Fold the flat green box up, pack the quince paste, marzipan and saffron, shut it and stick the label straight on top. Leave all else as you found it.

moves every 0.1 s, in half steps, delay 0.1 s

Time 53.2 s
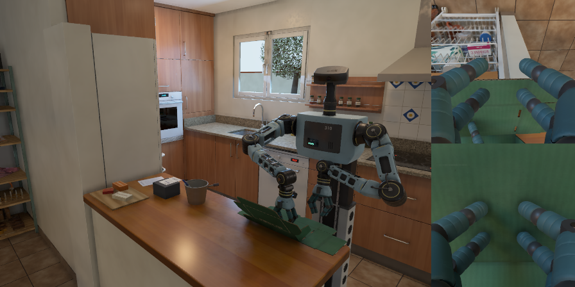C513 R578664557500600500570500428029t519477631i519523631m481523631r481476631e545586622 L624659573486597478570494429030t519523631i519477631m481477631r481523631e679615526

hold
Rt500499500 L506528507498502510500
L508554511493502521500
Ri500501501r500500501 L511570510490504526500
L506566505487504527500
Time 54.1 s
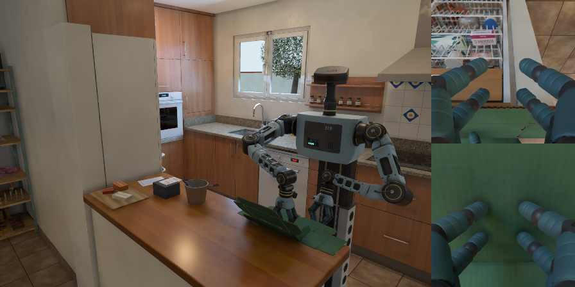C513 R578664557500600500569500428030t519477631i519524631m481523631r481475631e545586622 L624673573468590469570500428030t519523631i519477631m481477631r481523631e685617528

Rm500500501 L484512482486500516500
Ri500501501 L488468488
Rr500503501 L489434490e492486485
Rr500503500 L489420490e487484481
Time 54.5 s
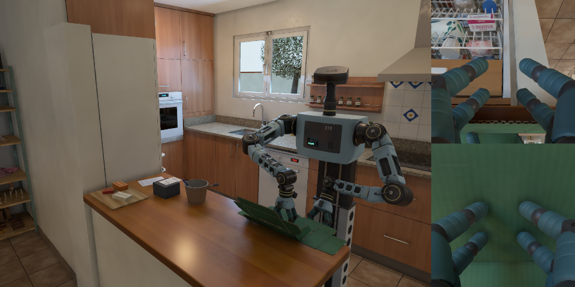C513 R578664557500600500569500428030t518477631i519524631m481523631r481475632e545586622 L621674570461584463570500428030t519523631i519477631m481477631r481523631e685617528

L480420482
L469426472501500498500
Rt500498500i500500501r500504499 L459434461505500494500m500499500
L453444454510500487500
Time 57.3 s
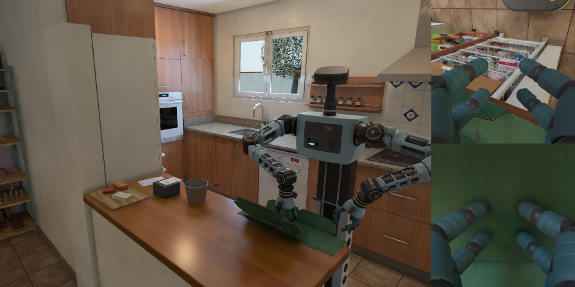C513 R578664557500600500570500428030t519477631i519523631m481523631r481477631e545586622 L640660547467588534561547437030t519523631i519477631m481477631r481523631e724574520

L479498484
Rt501500500m500502500 L458496463
Ri500501500 L434494443
L420492434
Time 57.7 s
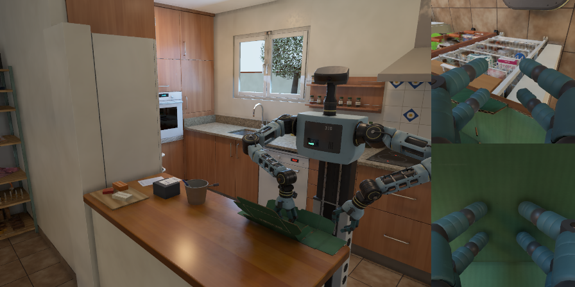C513 R578664557500600500570500428030t519477631i519523631m481523631r481476631e545586622 L637660543467588534561547437030t519523631i519477631m481477631r481523631e723575519

Rr500498500 L411494434
L407496439m500499501e431554477
Rt500501500 L411498454e431552481
Rm500502501 L419498475e434544485
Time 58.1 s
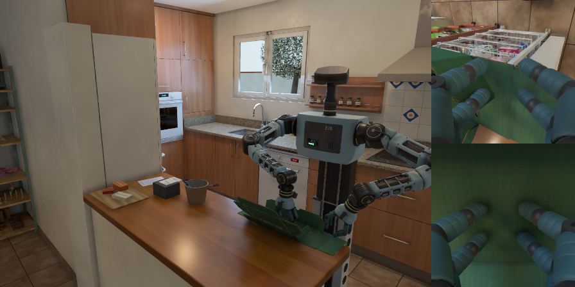C513 R578664557500600500570500428030t519477631i519523631m481523631r481476631e545586622 L622659532468588534561547437030t519523631i519477631m481477631r481523631e712586515

L427498501
Rr500499501 L432498523m500499500
L433500548
L431500567
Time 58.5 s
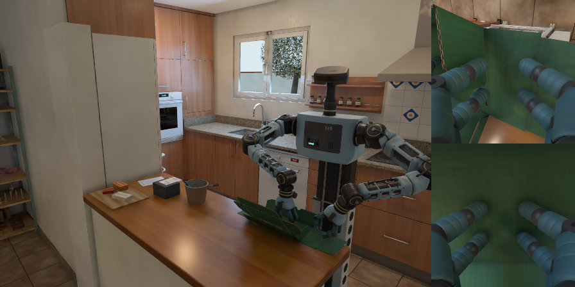C513 R578664557500600500570500428030t519477631i519523631m481523631r481476631e545586622 L612659532468588534561547437029t519523631i519478631m481477631r481523631e705591514

L438500581i500499500
Rt499500501 L449500582
Ri500500501r500499501 L467498562
L485498533i500497500
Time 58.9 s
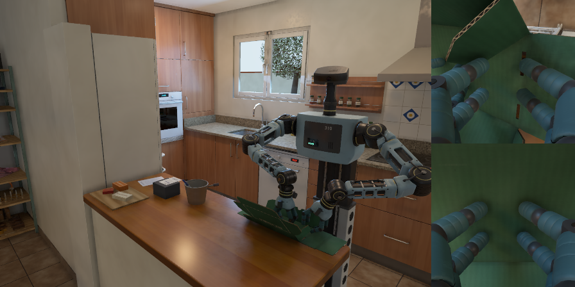C513 R578664557500600500570500428030t519477631i519523631m481523631r481476631e545586622 L603659544468588534561547436029t519523631i519478631m481476631r481523631e696597514

Rr500499501 L509500491
Rm500501501 L527500455m500501500
L543498432
R500510504 L546494424498500499500
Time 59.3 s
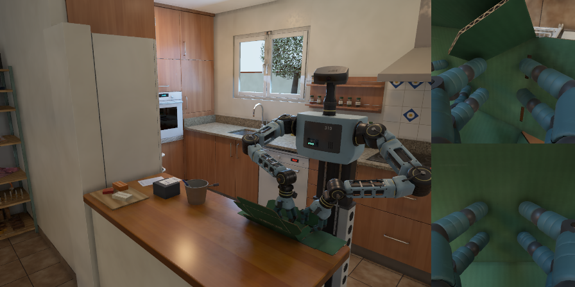C513 R578664557500600500569500428030t519477631i519523631m481524631r481476631e545586622 L605659541467588534561547436031t519523631i519476631m481477631r481523631e697596514

R497482507 L540482433495500496500
R492448512r500500501e483472512 L529470447493500492500i500501500
R488416516r500501500e474452519 L514454465490500489500
R485398522498500499500t501500499i500500499m500499499r500501499 L501446483484500486500
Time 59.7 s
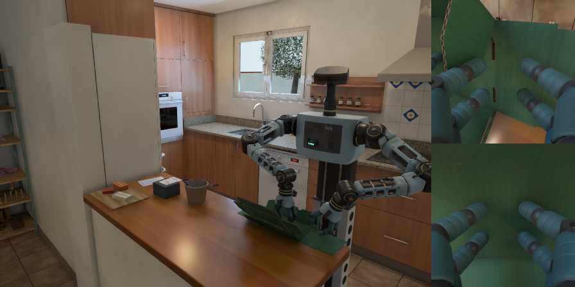C513 R578660557500600500569500428030t518477632i519523632m481525632r481476632e545585623 L610656532469590532562544436031t519523631i519476631m481477631r481523631e702592514

R477408531497500496500 L485444504482502483500
R466426539495500496500 L467446520479502479500e426500483
R446448554491500491500 L447446537474500475500
R428466570488500488500 L431444549470500470500
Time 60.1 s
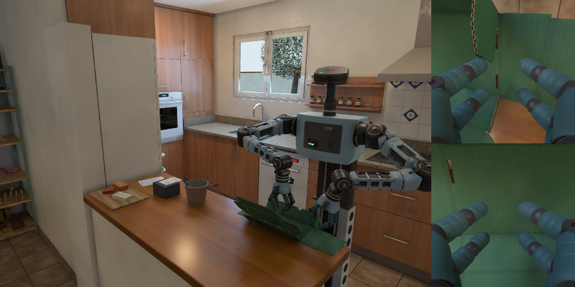C513 R573646562502600497569497428030t519477631i519523631m481523631r481477631e538576632 L607647532480595522566530431030t519523631i519477631m481477631r481523631e694591511

R409474586483500483500 L425444556466500469500
R400480597481500480500 L425448558467500471500
R401486593480502482500 L431464558472500476500
R406494582483502483500 L435482560479500484500
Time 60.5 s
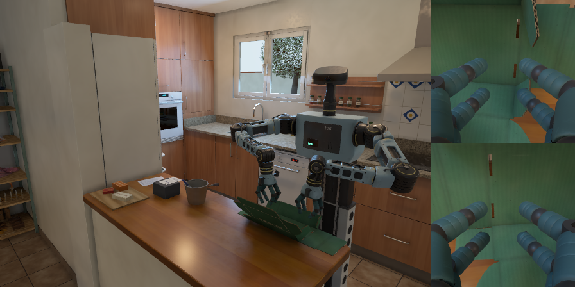C513 R560642574511599489569485429030t519477631i519523631m481523631r481477631e533575649 L597640539494600507569510428030t519523631i519477631m481477631r481523631e676592511

R411510562484504486500 L433506568487500490500
R409528544488506488500 L431530572
R403548528487510490500e507508545 L449560558
R398560514487514490500 L470584537
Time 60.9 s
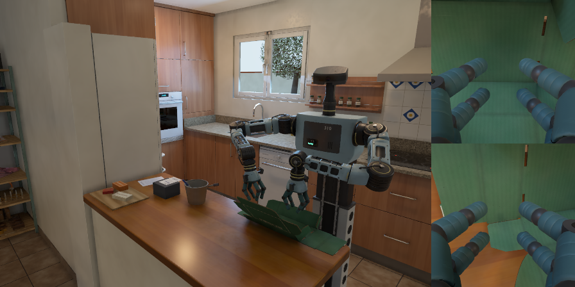C513 R544645583519596480564472429030t519477631i519523631m481523631r481477631e533576669 L585642550501600500569499428030t519523631i519477631m481477631r481523631e654594518

R402560498488516492500 L491600515
R407554481492518494500 L500604504
R415546456493522497500 L504598500
R420542436495524497500 L505586498
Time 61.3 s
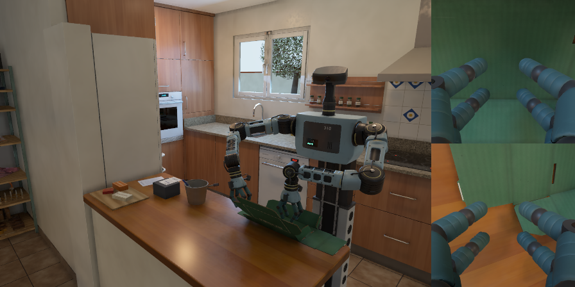C513 R528654581522594473556465425030t519477631i519523631m481523631r481477631e533579668 L583658552501600500569499428030t519523631i519477631m481477631r481523631e653599521

R436536428495524497500 L504560497
R460532430495520497500
R488526435492514498500 L504512502
R510524441492510498500 Lm500499500
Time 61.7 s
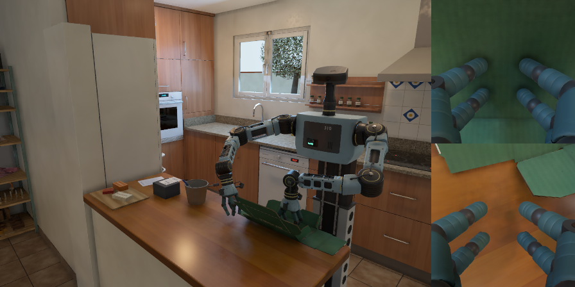C513 R520659571520592468547462420030t519477631i519523631m481523631r481477631e534584657 L583664552500600500569500428030t519524631i519477631m481478631r481523631e653602523

R517518455
Lt500499500
hold
Lm500499500
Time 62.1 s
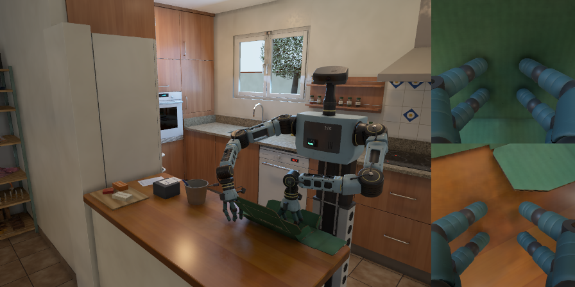C513 R522662566520591465545460420030t519477631i519523631m481523631r481477631e534586653 L583664552500600500569500428030t519523631i519477631m481477631r481523631e653602523

hold
hold
R516498512498500499500e497490516 Li500501501m500498501
R530498525498498499500
R541496535496490498500
